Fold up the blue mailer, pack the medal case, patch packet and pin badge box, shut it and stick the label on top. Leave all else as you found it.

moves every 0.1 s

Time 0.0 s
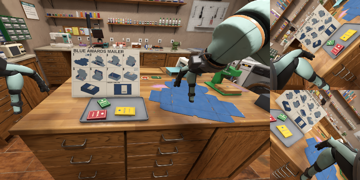C530 R545547324500600500489500599081t513490603i518589604m503590605e612525269 L435546306500600500511500401081t513510603i518411604m503410605e382534243 E494513

R500499499 L500498499
E490500
E465501
E432502
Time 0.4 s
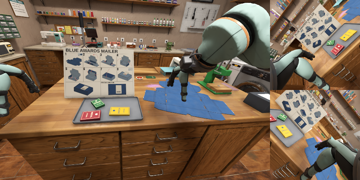C530 R537548327500600500481500598081t513490603i518589604m503590605e608525277 L428546300500600500519500402081t513510603i518411604m503410605e381534234 E489513

E403503
E388504
R501498499 E392504
L501499499 E414503
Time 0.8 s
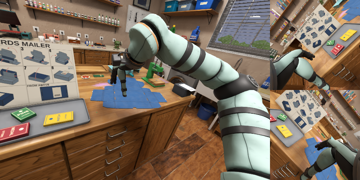C527 R489548332500600500440500580081t513490603i518589604m503590605e575525318 L403547261500600500560500420081t513510603i518411604m503410605e389535180 E462514

E448501
hold
hold
hold
